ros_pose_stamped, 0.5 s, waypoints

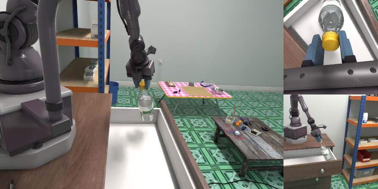R 389 -97 903, 43 12 -89, 33 -94 4, 31. Camera -190 -531 1148, 74 56 -37, 62 -78 8
pose: {position: {x: 0.3891, y: -0.0970, z: 0.9028}, orientation: {x: -0.958, y: -0.170, z: -0.231, w: 0.020}}
gripper: {position: 0.0306}

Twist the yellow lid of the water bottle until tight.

pose: {position: {x: 0.4179, y: -0.1045, z: 0.8437}, orientation: {x: -0.928, y: -0.269, z: -0.257, w: -0.004}}
gripper: {position: 0.0000}
